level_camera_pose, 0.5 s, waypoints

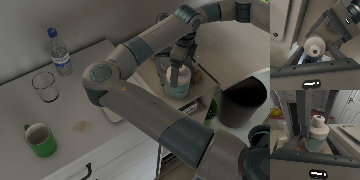R 149 853 697, 16 35 -92, -99 0 -17, 109. L 150 804 689, 0 100 0, 44 0 90, 106. Base. Camera 1661, -2 79 61, 100 2 0
R537713424516535408401500483109 L537701422500600500544500590106 B500500500

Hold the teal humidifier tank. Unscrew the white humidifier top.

R538715420516535407401500483109 L538702422
